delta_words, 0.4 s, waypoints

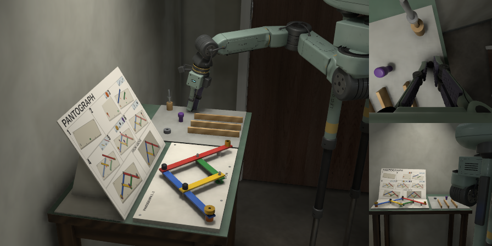R 24 681 1628, -22 97 11, 45 0 89, 14. Base. Camera 706, 0 42 91, 100 0 0

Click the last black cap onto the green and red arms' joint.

R right 1 up 40 near 18 ccw 2 close 14
